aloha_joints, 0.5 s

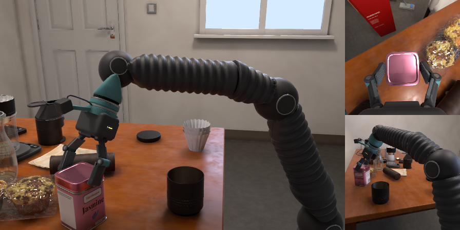R joints -21 20 63 21 73 137, 634 309 109, 25 46 -85, 89 -46 0, 81. Torso joints 141. Camera 355 867 430, 15 -94 -31, -99 -15 0
[-0.371, 0.348, 1.096, 0.365, 1.279, 2.393, 0.85, 0.141]

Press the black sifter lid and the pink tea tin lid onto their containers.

[-0.372, 0.355, 1.095, 0.360, 1.287, 2.395, 0.71, 0.140]
